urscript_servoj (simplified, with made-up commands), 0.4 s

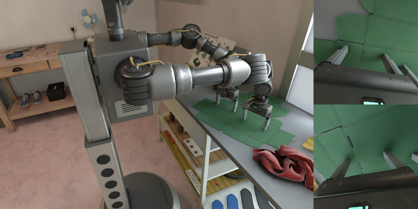R joints 90 7 -118 56 -66 16 -58, 639 -161 15, 0 0 -100, -35 94 0, 100. L joints 94 -8 -127 59 -58 22 2, 598 27 15, 0 0 -100, 35 -94 0, 101. Torso joints 726. Base. Camera -10 -798 654, 20 83 -53, 96 -28 -7
right: servoj([1.5768, 0.1291, -2.0653, 0.9780, -1.1506, 0.2721, -1.0185])
right: rq_move(23)
left: servoj([1.6346, -0.1392, -2.2159, 1.0317, -1.0189, 0.3761, 0.0395])
left: rq_move(21)
set_torso([0.726])
set_base([0.000, 0.000, 0.0000])

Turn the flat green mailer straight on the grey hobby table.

right: servoj([1.5712, 0.1208, -2.0640, 0.9734, -1.1540, 0.2676, -1.0027])
left: servoj([1.6313, -0.1340, -2.2245, 1.0282, -1.0104, 0.3783, 0.0186])
set_base([0.000, 0.000, 0.0003])
